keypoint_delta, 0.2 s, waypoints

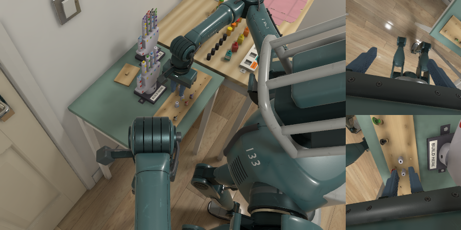R 60 777 605, 0 100 0, -86 0 51, 23. L -11 566 189, 0 100 0, 25 0 97, 110. Base. Camera 877, 5 84 54, 100 -5 0

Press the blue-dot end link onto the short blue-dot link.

R502531497500500500500500500 L500501500 B500500500
